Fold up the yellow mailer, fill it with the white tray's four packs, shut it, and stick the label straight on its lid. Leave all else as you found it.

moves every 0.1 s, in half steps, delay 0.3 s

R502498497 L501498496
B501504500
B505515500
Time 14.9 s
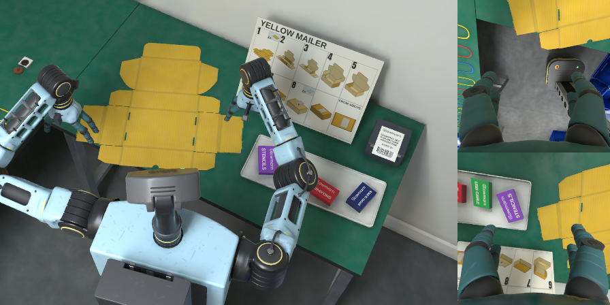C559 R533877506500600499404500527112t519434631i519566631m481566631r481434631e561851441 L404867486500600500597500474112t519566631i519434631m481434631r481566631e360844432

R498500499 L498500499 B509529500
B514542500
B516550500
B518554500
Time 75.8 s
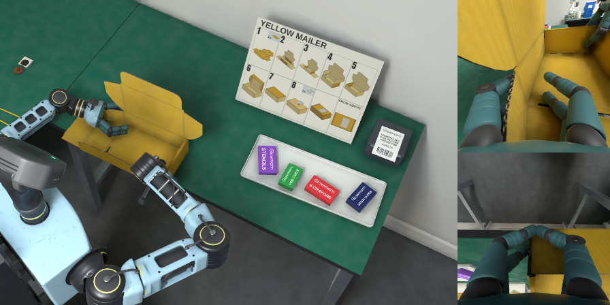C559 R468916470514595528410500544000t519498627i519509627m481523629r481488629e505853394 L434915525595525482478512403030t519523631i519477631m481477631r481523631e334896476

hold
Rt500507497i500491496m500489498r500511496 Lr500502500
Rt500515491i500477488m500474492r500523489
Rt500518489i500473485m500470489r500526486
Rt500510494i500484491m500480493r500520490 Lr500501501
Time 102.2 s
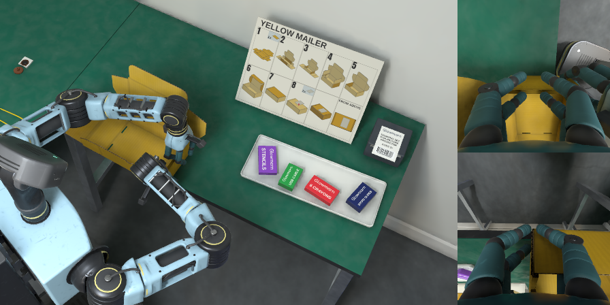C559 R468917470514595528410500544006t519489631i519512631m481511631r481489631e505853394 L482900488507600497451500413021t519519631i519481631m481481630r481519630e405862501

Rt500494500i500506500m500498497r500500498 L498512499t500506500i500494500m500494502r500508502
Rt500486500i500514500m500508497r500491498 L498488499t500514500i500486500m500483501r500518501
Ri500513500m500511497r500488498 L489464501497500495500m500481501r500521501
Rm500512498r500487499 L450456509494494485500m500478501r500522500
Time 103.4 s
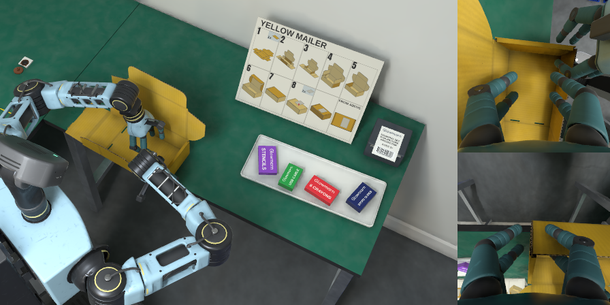C559 R467907470514595528410500544034t519475631i519525631m481526631r481475631e506849394 L452895495533594490462504408050t519533631i519467631m481466631r481534631e362866512

R482456613457510522500 L341506525488488470500e323256382
R481464605460508522500 L340502529488486467500e366278354
R486474570472506516500 L331500540488480463500e389346331
R490486535 L322498548488476460500e399426324
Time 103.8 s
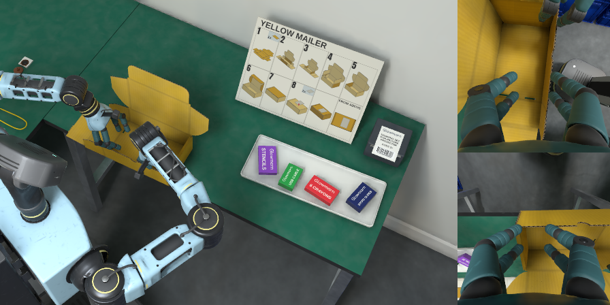C559 R465897481507599512412501547034t519475631i519525631m481525631r481475631e497843407 L426896499550586485468503405050t519533631i519467631m481467631r481533631e324840502

L316500549488474457500e409488327
L338500538488478460500
L389500522491486470500
R501500498
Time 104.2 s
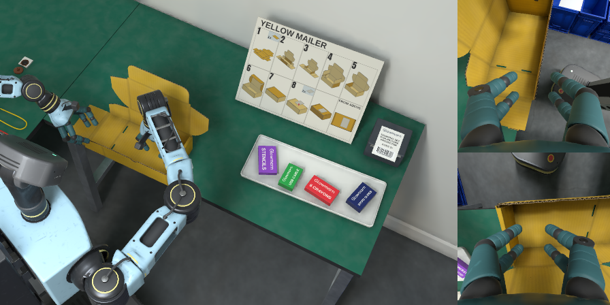C559 R463894490500600499413500549034t519475631i519525631m481525631r481475631e486842417 L401897506565574486477501403050t519533631i519467631m481467631r481533631e307821477

hold
hold
hold
hold
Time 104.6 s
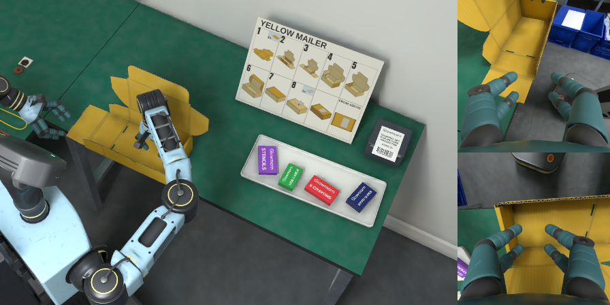C559 R463894490500600499413501549034t519475631i519525631m481525631r481475631e486842417 L387897509575564487483500401050t519533631i519467631m481467631r481533631e302824465

hold
hold
R501498496
hold
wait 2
